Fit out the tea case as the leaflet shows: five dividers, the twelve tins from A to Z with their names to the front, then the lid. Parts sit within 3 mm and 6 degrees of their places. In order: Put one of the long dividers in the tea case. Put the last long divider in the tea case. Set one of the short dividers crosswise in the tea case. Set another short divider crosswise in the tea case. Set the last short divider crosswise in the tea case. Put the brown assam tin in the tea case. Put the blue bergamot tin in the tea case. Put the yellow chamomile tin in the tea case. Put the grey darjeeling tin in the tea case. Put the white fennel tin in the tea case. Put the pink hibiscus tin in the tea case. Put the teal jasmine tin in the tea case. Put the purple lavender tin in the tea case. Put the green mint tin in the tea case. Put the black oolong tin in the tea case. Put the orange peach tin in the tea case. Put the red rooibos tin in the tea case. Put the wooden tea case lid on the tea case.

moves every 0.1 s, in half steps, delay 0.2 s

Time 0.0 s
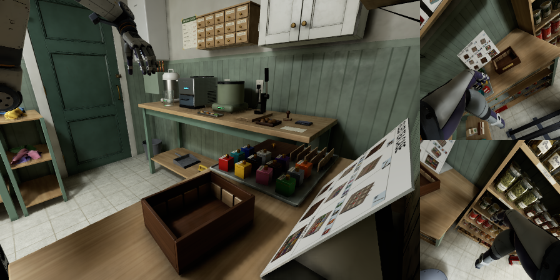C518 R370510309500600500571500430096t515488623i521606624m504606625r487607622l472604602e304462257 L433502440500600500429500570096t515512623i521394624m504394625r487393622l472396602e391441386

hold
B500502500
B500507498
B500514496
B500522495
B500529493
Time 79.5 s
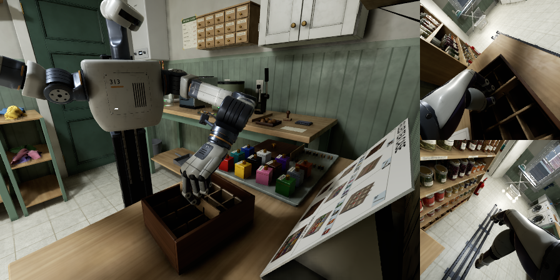C518 R374509332500600500443500418096t515488623i521606624m504606625r487607622l472604602e310481375 L489576355500600498580501560001t515462625i524446626m506447625r490457557l478458552e529535446

L500488500
hold
hold
hold
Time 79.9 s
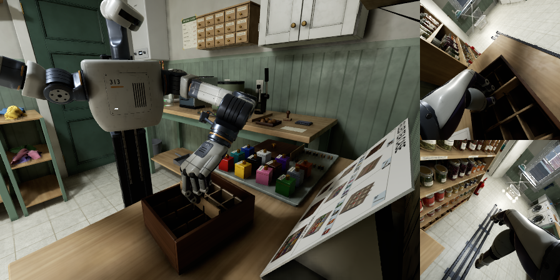C518 R374510332500600500443500418096t515488623i521606624m504606625r487607622l472604602e310481375 L489574355500600499580501560001t515462625i524446626m506446626r490457557l478458552e529534446

hold
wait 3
L500500500497502500500
hold
L501502501497502500500
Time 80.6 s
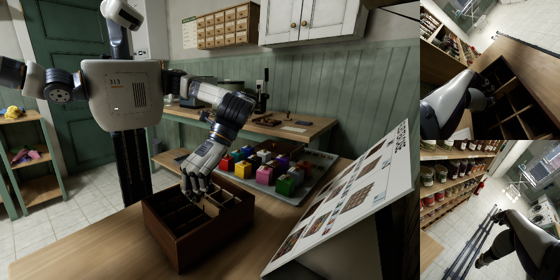C518 R374510332500600500443500418096t515488623i521606624m504606625r487607622l472604602e310481375 L489574355500600498580501560001t515462625i524446626m506446626r490457557l478458552e529534446

L501504501497502500500
L500508500
L500512500
L500512500
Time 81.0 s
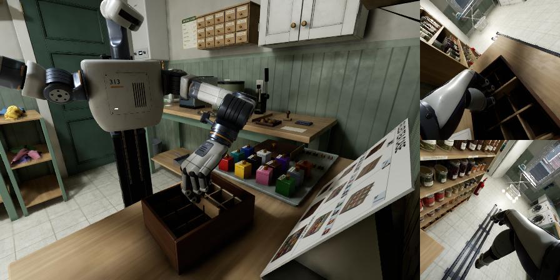C518 R374509332500600500443500418096t515488623i521606624m504606625r487607622l472604602e310481375 L489575355500600496581502559001t515462625i524446626m506446626r490457557l478458552e530535447

L500508500
L500504500t500490497i499506498m500503499
hold
hold
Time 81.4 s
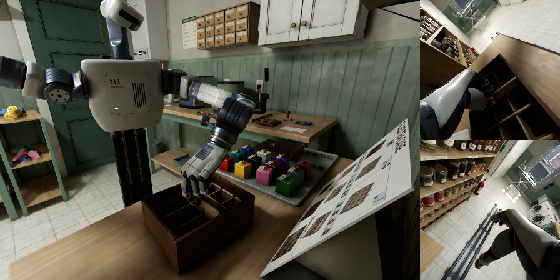C518 R374510332500600500443500418096t515488623i521606624m504606625r487607622l472604602e310481375 L489577355500600496581502559001t515462625i524446626m506446626r490457557l478458552e529536447

hold
L500502500
L500506500
L500510500
L500512500
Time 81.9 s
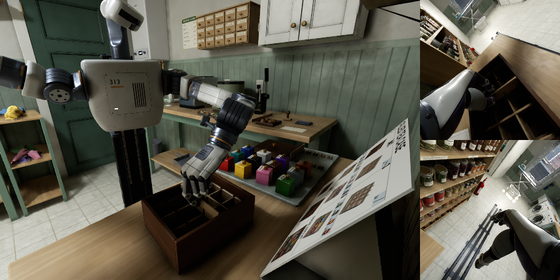C518 R374510332500600500443500418096t515488623i521606624m504606625r487607622l472604602e310481375 L489577355500600496581502559001t515462625i525446626m506446626r490457557l478458552e529536447

L500512500
L500512500
L500512500
L500512500
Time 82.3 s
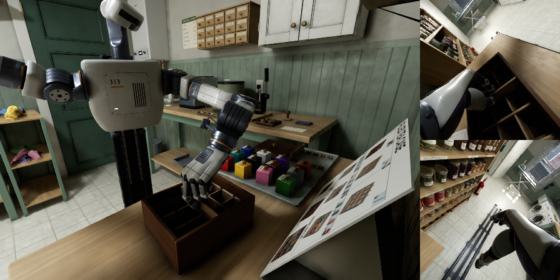C518 R374510332500600500443500418096t515488623i521606624m504606625r487607622l472604602e310481375 L489579355500600496581502559001t515462625i525446626m506446626r490457557l478458552e529537447

L500512500e500498500
L500512500
L500512500
L500512500
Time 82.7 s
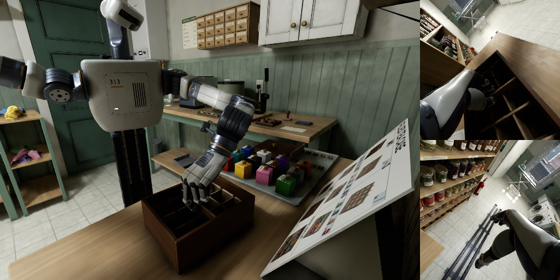C518 R374509332500600500443500418096t515488623i521606624m504606625r487607622l472604602e310481375 L489582355500600496581502559001t515462625i525446626m506446626r490457557l478458552e529537447

L499510499
L499510499
L500512500
L500512500
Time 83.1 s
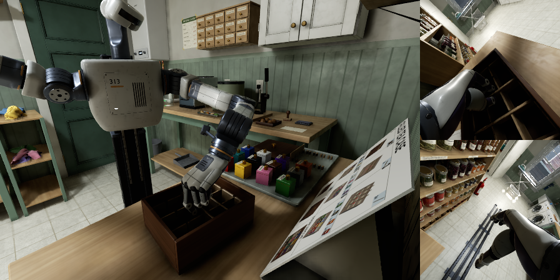C518 R374510332500600500443500418096t515488623i521606624m504606625r487607622l472604602e310481375 L489584355500600496581502559001t515462625i525446626m506446626r490457557l478458552e529538447

L500510500
hold
hold
L500500500
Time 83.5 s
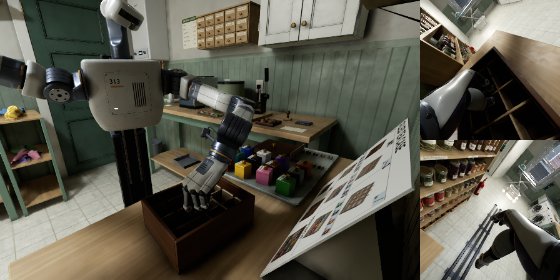C518 R374509332500600500443500418096t515488623i521606624m504606625r487607622l472604602e310481375 L489586355500600496581502559001t515462625i525446626m506446626r490457557l478458552e529539448

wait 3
Lt500494498i499504499m500502499
Lt500499500i500501500m500501500
Lt500502500i500498500m500498500
Lt500504500i500496500m500496500
Lt500506499i499494499m500492499r500501501l500501501
